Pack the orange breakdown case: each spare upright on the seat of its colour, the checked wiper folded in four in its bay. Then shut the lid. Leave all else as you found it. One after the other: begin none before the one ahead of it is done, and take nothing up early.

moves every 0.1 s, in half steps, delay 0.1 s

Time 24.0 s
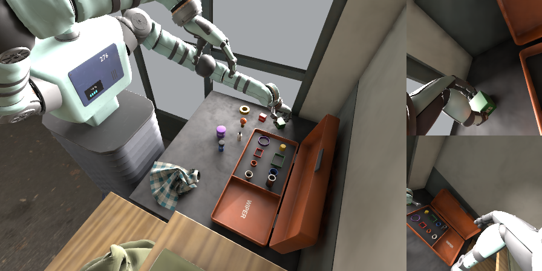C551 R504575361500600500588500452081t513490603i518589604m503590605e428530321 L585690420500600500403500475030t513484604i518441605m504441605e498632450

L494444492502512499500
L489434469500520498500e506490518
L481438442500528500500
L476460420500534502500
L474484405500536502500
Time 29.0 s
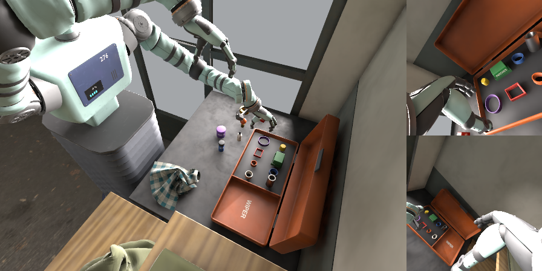C551 R504575361500600500588500452081t513490603i518589604m503590605e428531321 L554672398501600505401500517061t512498604i517424605m503424605e489642460

L445500590495478503500
L456506572496482501500
L470516546498486501500
L484514525500492500500
L492506508
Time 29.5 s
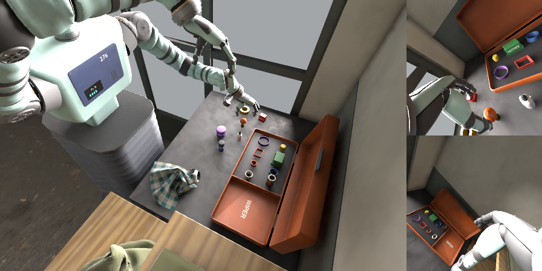C551 R504575362500600500588500452081t513490603i518589604m503590605e428531321 L542674419500600500400500499061t512498604i517424605m503424605e475648476

hold
hold
hold
L498508501t500497500i500503500m500503500e503496503
L498518501500498500500t500495500i500505500m500505500e499496504
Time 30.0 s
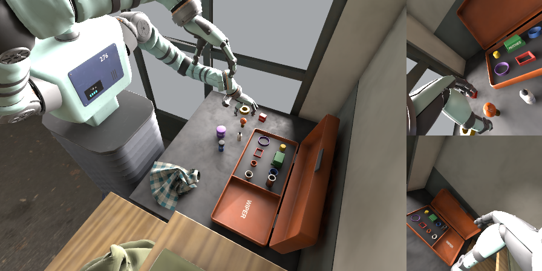C551 R504575361500600500588500452081t513490603i518589604m503590605e428531321 L541676420500600500400500498061t512498604i517424605m503424605e474649477

L498526501m500505500
L498530500t500495500i500505500m500505500
L498530500t500496500i500505500m500505500
L498524500t500496500i500505500m500505500
L498514500t500496500i500505500m500505500
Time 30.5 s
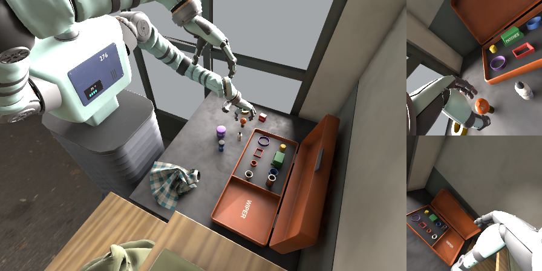C551 R504575361500600500588500452081t513490603i518589604m503590605e428530321 L541684420500600501400500497046t512491605i517432605m503432605e473649478

L496508499t500496500i500505500m500505500
Lt500496500i500505500m500505500
L498498500t500496500i500505500m500505500
Lt500496500i500505500m500505500
Lt500496500i500505500m500505500
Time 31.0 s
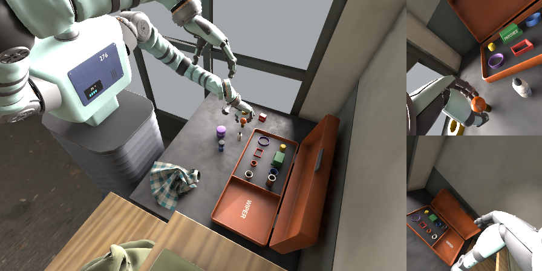C551 R504575361500600500588500452081t513490603i518589604m503590605e428530321 L541686420500600500400500497033t513485605i517440605m503440605e472649478

Lt500495500i500506500m500505500
Lt500495500i500506500m500505500
Lt500495500i500506500m500505500
Lt500501500i500500499m500503500
Lt501494499i500504499m500501499
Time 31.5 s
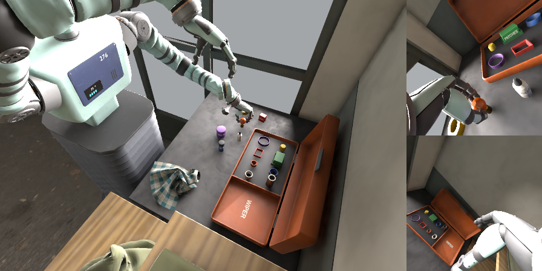C551 R504575361500600500588500452081t513490603i518589604m503590605e428530321 L541686420500600500400500497024t512482605i517446606m503446606e472649478

L498498500t501489498i500506498m500501499
Lt501486497i500508498m500502499
Lm500503499
Li500509497m500504498
hold
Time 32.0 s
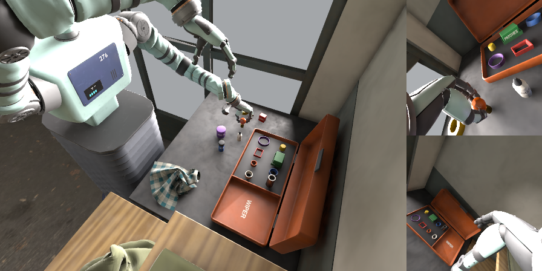C551 R504575361500600500588500452081t513490603i518589604m503590605e428530321 L541686420500600500400500497022t512481605i518446606m503446605e472649478

L498498500i499509498
hold
hold
L498472500500504500500
L499444498498510501500
L499422485498518500500
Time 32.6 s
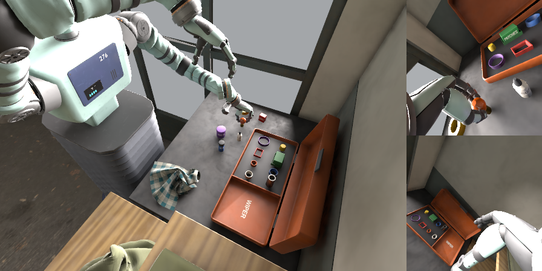C551 R504575361500600500588500452081t513490603i518589604m503590605e428530321 L541684420500600500400500498022t512481605i518446606m503446605e473649479

L501414469500524500500e538476495
L504436441500528500500e545478474
L505464413500532500500
L506484401500532500500
L507492397500532500500
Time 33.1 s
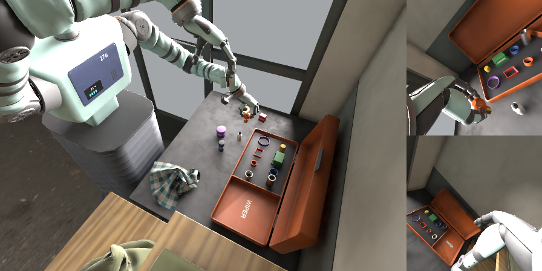C551 R504575361500600500588500452081t513490603i518589604m503590605e428530321 L543668408500600500402500521022t512481605i518446606m503446605e482644474

L507496397500532500500
L507496397498530500500
L507498397498530500500
L508504401498532500500
L505524419498532500500
